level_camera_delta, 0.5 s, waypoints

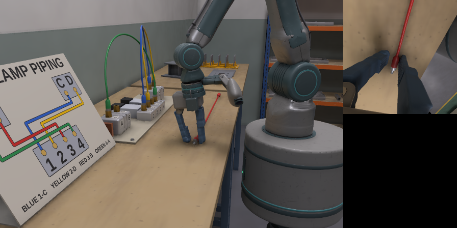R 85 362 968, 15 99 -3, 96 -15 -24, 27. Base. Camera 374, 0 28 96, 100 0 0

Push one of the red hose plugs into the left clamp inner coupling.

R501502500500499500476 B500500500
